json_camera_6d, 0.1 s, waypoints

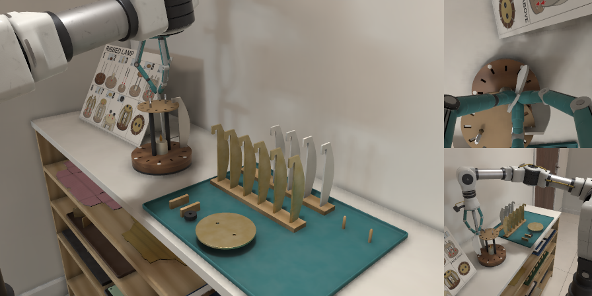R -178 -166 1110, 1 92 39, 100 -3 6, 1, tips 0 -9 199, 5 3 198, -5 3 199. Base. Camera 478, -1 -92 -39
{"arm": {"position": [-0.178, -0.166, 1.110], "rotation": [-0.069, -0.388, 0.919, 0.998, -0.032, 0.062], "gripper": 0.001, "thumb": [0.000, -0.009, 0.199], "index": [0.005, 0.003, 0.198], "middle": [-0.005, 0.003, 0.199]}, "base": [0.000, 0.000, 0.000]}

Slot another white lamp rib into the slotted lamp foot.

{"arm": {"position": [-0.180, -0.162, 1.108], "rotation": [-0.072, -0.384, 0.920, 0.997, -0.031, 0.065], "gripper": 0.003, "thumb": [0.000, 0.004, 0.195], "index": [-0.003, -0.006, 0.194], "middle": [0.006, -0.009, 0.193]}, "base": [0.000, 0.000, 0.000]}
